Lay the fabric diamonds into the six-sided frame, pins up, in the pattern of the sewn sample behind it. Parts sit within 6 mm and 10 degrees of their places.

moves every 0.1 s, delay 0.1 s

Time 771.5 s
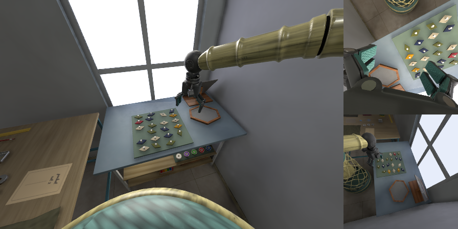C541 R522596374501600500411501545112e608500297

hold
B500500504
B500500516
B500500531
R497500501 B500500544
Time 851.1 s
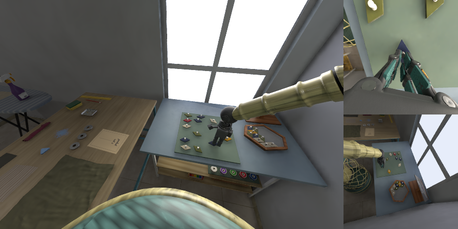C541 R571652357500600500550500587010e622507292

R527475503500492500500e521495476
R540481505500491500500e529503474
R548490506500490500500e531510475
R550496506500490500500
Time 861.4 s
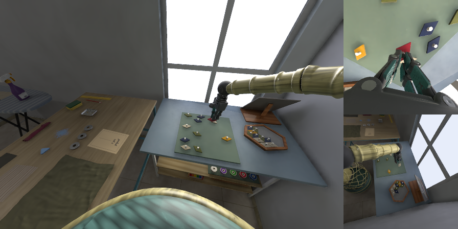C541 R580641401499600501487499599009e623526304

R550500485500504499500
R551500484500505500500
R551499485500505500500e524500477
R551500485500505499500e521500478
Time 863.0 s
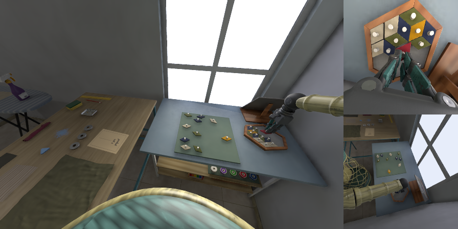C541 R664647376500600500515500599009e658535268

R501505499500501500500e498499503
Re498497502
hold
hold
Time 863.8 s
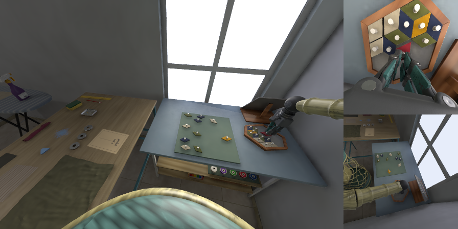C541 R665650375500600500516500599009e658536268

hold
hold
R500503500
R500507500
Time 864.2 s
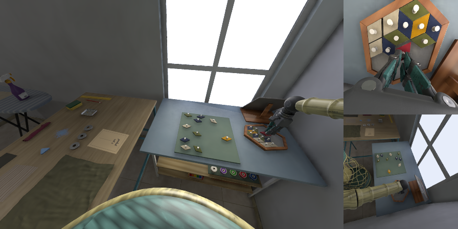C541 R665650375500600500516500599009e658536269

R500509500
R500509499
R498506498
R497503498
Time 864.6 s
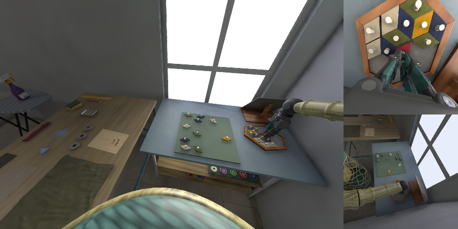C541 R665654375500600500516500599009e658538269

R497501499
R498501499500499500513
hold
hold
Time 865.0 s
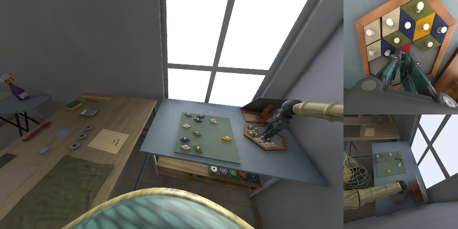C541 R665655375500600500515500599014e658539269

hold
R500498500
R500493500
R498486501
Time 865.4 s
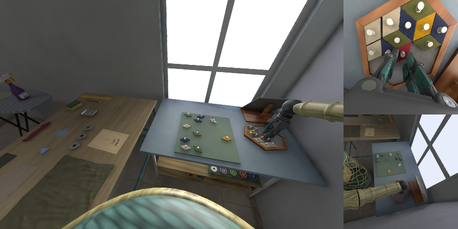C541 R665654375500600500515500599023e658539269

R492480504500501499500
R484477507500502499500
R470480514500503500500
R459488520
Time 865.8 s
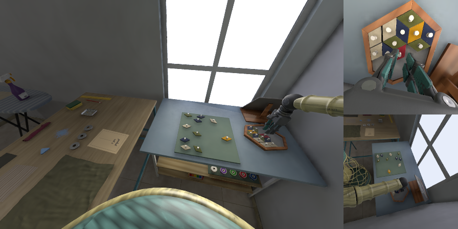C541 R660646377500600500517500598023e657534269

R453495523500502500500e480491525
R453498522500503500500e478491527
R454498522500503500500
R454499522500503500500
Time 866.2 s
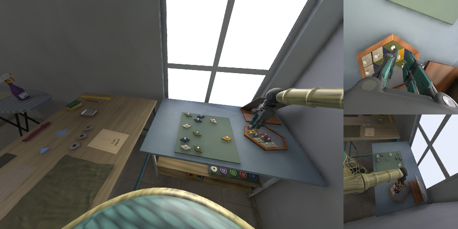C541 R640644387500600500521500598023e649530279

R453500522500503500500
R453500522500503501500
R452500523500503501500e474499527
R453500523500503500500e471498527
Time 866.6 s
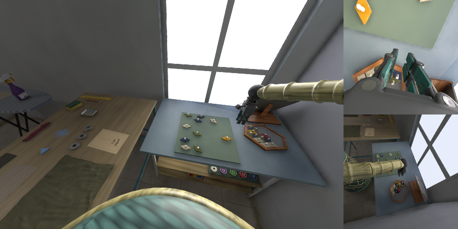C541 R619644397500600500526500597023e639529290

R453499522500503500500e472500526
R454499521500503500500e473501524
R455499521501503500500e473502523
R454500522501502500500e471504523
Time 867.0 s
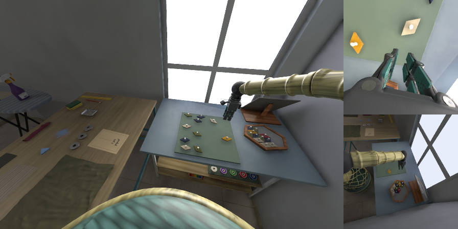C541 R598644407500600499530500595023e626529303

R453500522500502500500e469505524
R453500522500503500500e468506523
R454502522500503500500e467507522
R456504521500503500500e468510521
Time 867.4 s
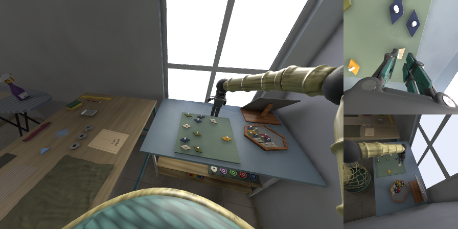C541 R578644417500600499534500594023e613531313

R464508517501503500500e474511517
R474512512501502501500e481511513
R486511506
R494509503500501500500
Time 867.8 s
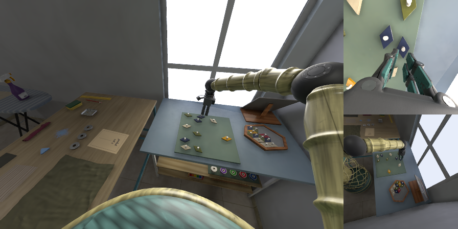C541 R564648423500600500538500593023e601536321

R498506500
R499502500
R500499500501500500500
R501499499
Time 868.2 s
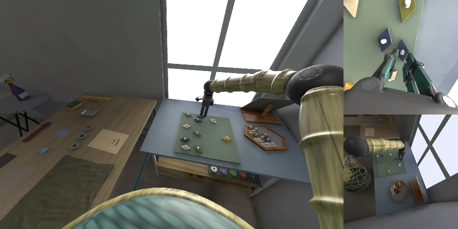C541 R563650424500600499538500592023e599538323

hold
R500501500
R500505500
R500509500
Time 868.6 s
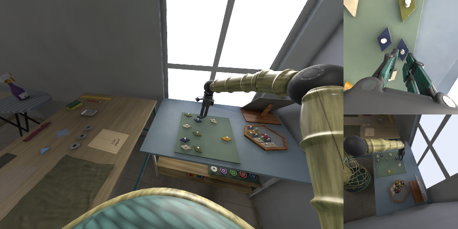C541 R563650424500600500538500592023e600538323

R500511500
R500510500
R500507499
R500504499
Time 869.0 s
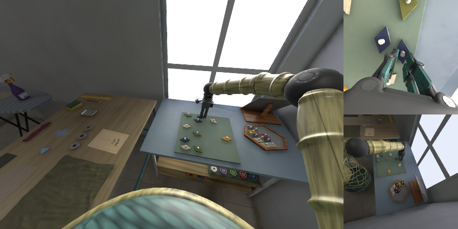C541 R563655424500600500538500592023e600540323

hold
hold
R500500500500500500477
hold
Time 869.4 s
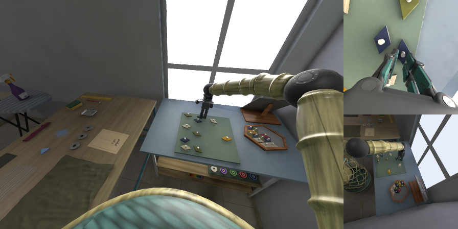C541 R563656424500600500538500592023e600541323

hold
hold
R500496500
R500490500
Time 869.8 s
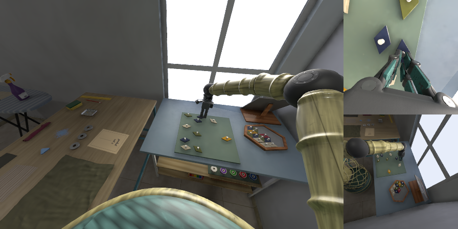C541 R563655424500600500538500592009e600541324

R503482499500499500500
R508474497500497500500
R519472493500494500500
R533477488500493500500e524484482
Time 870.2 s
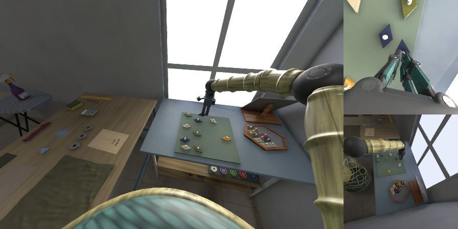C541 R566647423500600500535500594009e602537321

R543486484499493500500e528487480
R546493483499493500500e531494480
R547498483500493500500e532497479
R547500483500493500500e531499479
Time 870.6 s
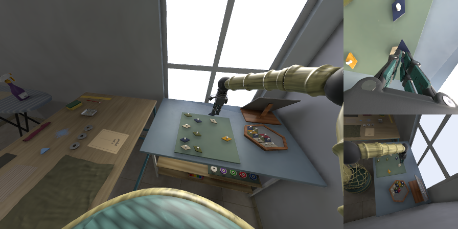C541 R585641416500600500524500597009e614531313

R548499482500492500500e531500478
R548500482500492500500e530501478
R548500482499493500500e528502478
R548500482499493499500e526502478
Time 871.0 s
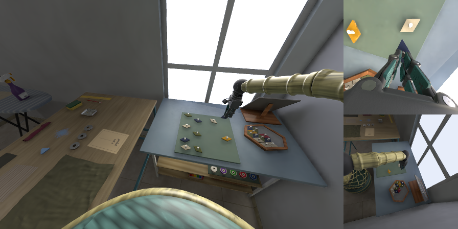C541 R606641408500600500513500599009e628531302

R547500482500493499500e526503477
R547500482500493500500e525504477
R547500482500492500500e523504477
R547500482500493500500
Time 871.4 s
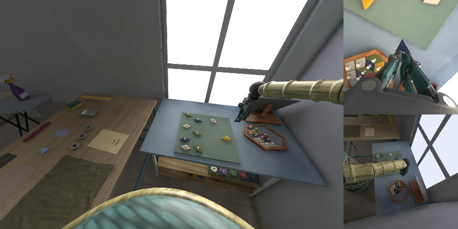C541 R627641400500600500502500600009e640533292

R547500483500493500500
R547500483500493499500
R547502482500493499500
R546506482500492500500
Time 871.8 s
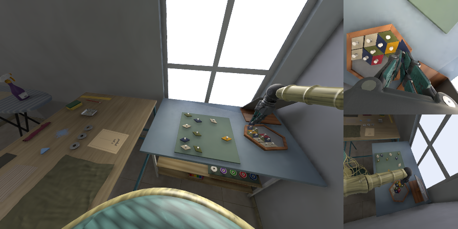C541 R648641392500600500490500600009e649536282

R539511485500493500500e513510487
R528516490500494499500
R515516494500495499500
R506513498500496499500
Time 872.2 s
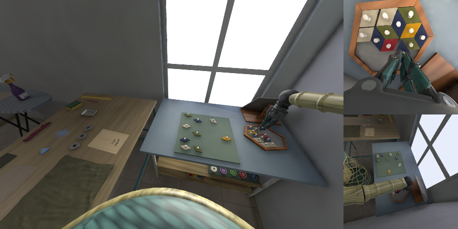C541 R663647386500600500480500598009e655541275

R502507500
hold
R499500500
hold
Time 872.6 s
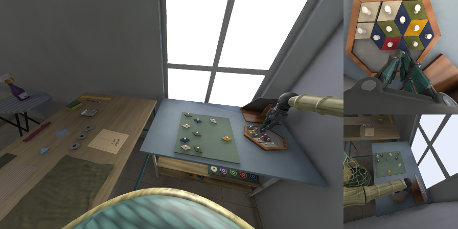C541 R665650386500600500478500597009e656543275

hold
R499503501
R499506501
R499509501
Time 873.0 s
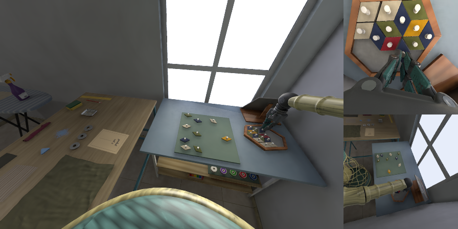C541 R665651386500600500478500597009e656544276

R499508500
R498506498
R498503497
R498501498
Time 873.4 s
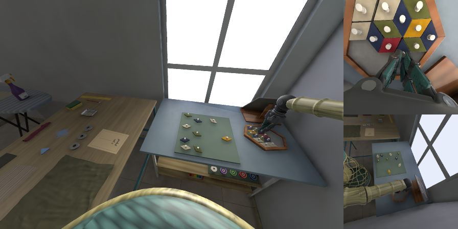C541 R664655385500600500478500597009e656545276

R499500500500500500513
hold
hold
hold
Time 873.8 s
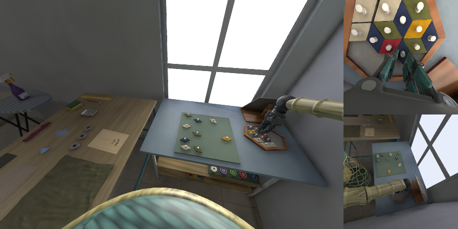C541 R664655385500600500478500597023e656545276

hold
R499494500
R498487500
R493479502500504500500
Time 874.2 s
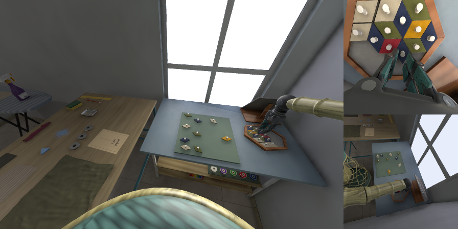C541 R664653385500600500478500597023e656545276

R485476504500507500500
R472481508500509500500
R461488513499511500500
R455494515499511500500e481487519
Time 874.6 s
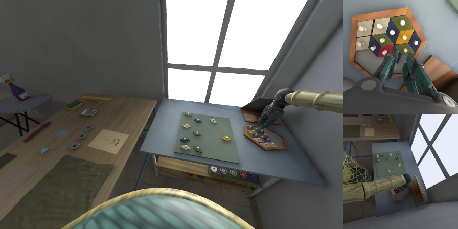C541 R655645388500600500489500599023e654539276

R454498515500511500500e480488520
R455499514500511500500e481491520
R455499514500511501500e481492520
R454500515500512501500
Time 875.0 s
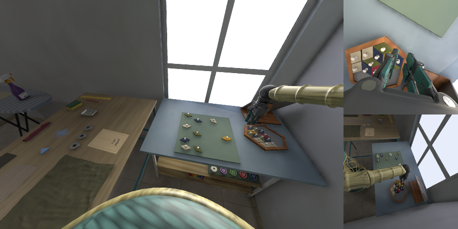C541 R635643395500600500506500600023e646534285

R454500514500512500500
R454500514500511500500
R454499515500511500500
R454500515500511500500e473495522
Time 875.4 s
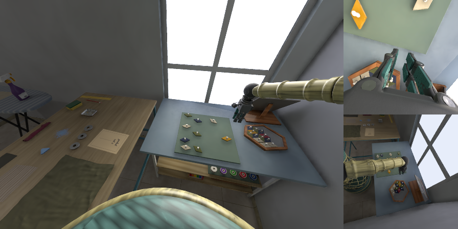C541 R615644401500600500524500597023e636531295

R454500514500511501500e472494521
R455501514500511501500
R457503513500511500500
R465508511500510500500
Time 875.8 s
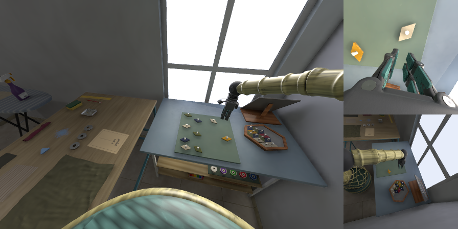C541 R595644408500600499541501591023e624529304

R475511508501509500500
R486512504501507500500
R493510501500504500500
R497505500
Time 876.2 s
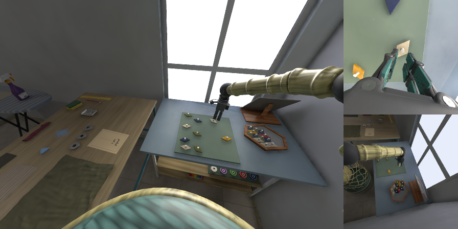C541 R585649411501600500551500586023e616530311

R499501500
hold
hold
R501500500
hold
